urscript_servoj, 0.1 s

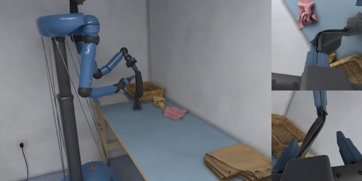R joints -26 -23 109 155 -12 164, 456 -13 302, 86 51 11, 33 -69 64, 80. L joints -7 17 114 30 -104 -129, 548 48 354, 30 -52 -80, -39 69 -60, 5. Torso joints 844. Base. Camera -389 -1885 788, 41 87 -28, 90 -44 -5
servoj([-0.4497, -0.4032, 1.8972, 2.7116, -0.2017, 2.8685]) # right
rq_move(37) # right
servoj([-0.1271, 0.2953, 1.9913, 0.5199, -1.8232, -2.2439]) # left
rq_move(243) # left
set_torso([0.844])
set_base([0.000, 0.000, 0.0000])

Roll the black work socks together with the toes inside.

servoj([-0.4511, -0.3899, 1.8914, 2.7080, -0.1955, 2.8765]) # right
servoj([-0.1270, 0.2957, 1.9911, 0.5199, -1.8236, -2.2460]) # left
rq_move(248) # left
set_base([0.000, 0.000, 0.0002])
